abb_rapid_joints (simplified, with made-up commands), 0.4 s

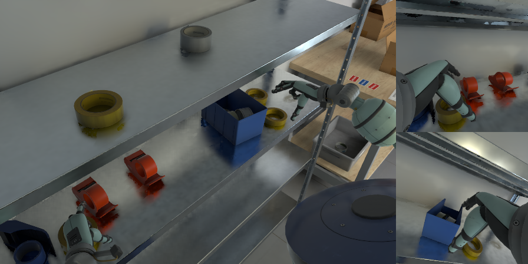R joints 119 104 -92 112 -97 51 -154, 478 -535 201, 49 16 -85, 86 -21 46, 96, tips 15 -12 123, 24 106 124, 6 106 126, -10 41 66. L joints 80 71 -80 123 35 -28 88, 575 187 111, 39 -60 -70, -88 -1 -48, 72, tips 15 12 123, 15 -106 123, 6 -43 74, -10 -41 66. Torso joints 378. Camera 3 425 887, 53 -57 -63, -72 -70 3
T_ROB_R: MoveAbsJ [118.6,104.3,-91.9,112.0,-96.9,50.6,-154.5], v10, fine, tool0;
T_ROB_R: g_MoveTo 96.0;
T_ROB_R: Set_thumb [15.3,-12.1,123.0];
T_ROB_R: Set_index [23.5,105.5,124.4];
T_ROB_R: Set_middle [6.0,105.9,125.6];
T_ROB_R: Set_ring [-10.1,40.7,65.8];
T_ROB_L: MoveAbsJ [79.9,70.9,-80.1,123.3,35.4,-28.5,87.9], v10, fine, tool0;
T_ROB_L: g_MoveTo 72.1;
T_ROB_L: Set_thumb [15.2,12.4,122.9];
T_ROB_L: Set_index [15.4,-106.0,123.4];
T_ROB_L: Set_middle [6.5,-43.4,73.9];
T_ROB_L: Set_ring [-9.8,-40.7,65.8];
Set_torso [378.2];

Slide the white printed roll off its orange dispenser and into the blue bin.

T_ROB_R: MoveAbsJ [118.5,104.5,-91.8,111.9,-96.0,50.5,-155.5], v10, fine, tool0;
T_ROB_R: Set_thumb [15.3,-11.7,123.2];
T_ROB_R: Set_index [23.5,105.7,124.4];
T_ROB_R: Set_middle [6.0,106.1,125.6];
T_ROB_R: Set_ring [-10.1,40.6,65.3];
T_ROB_L: g_MoveTo 71.9;
T_ROB_L: Set_thumb [15.5,12.2,122.8];
T_ROB_L: Set_index [15.5,-106.0,123.4];
T_ROB_L: Set_middle [5.7,-43.4,74.0];
T_ROB_L: Set_ring [-9.8,-40.7,65.9];
